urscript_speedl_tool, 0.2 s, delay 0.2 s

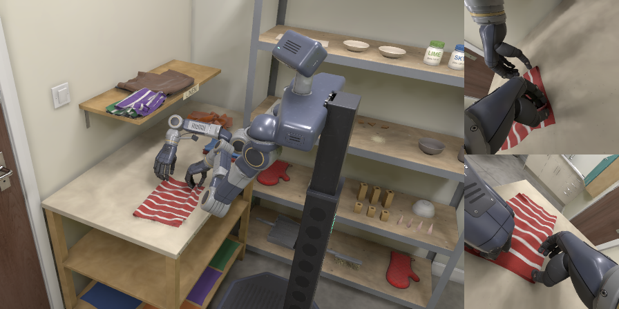R -213 989 1471, 0 100 -2, -31 -2 -95, 40, tips 15 19 124, 21 74 125, 4 74 125, -13 75 121, -28 77 109. L -89 1022 1462, -2 100 -5, 98 1 -20, 13, tips 15 -32 124, 21 -60 125, 4 -61 125, -12 -56 121, -28 -58 109. Base. Camera 1837, 4 50 86, 100 -7 0

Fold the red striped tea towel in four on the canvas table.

speedl(in_tool([0.000, 0.000, 0.000, 0.00, 0.00, 0.00]), a=5) # right
rq_move(148) # right
set_thumb([0.000, 0.000, 0.000]) # right
set_index([0.000, 0.000, 0.000]) # right
set_middle([0.000, 0.000, 0.000]) # right
set_ring([0.000, 0.000, 0.000]) # right
set_little([0.000, 0.000, 0.000]) # right
speedl(in_tool([-0.002, -0.013, 0.002, 0.00, 0.00, 0.00]), a=5) # left
rq_move(216) # left
set_thumb([0.000, 0.000, 0.000]) # left
set_index([0.000, 0.000, 0.000]) # left
set_middle([0.000, 0.000, 0.000]) # left
set_ring([0.000, 0.000, 0.000]) # left
set_little([0.000, 0.006, 0.000]) # left
set_base([0.000, 0.000, 0.00])
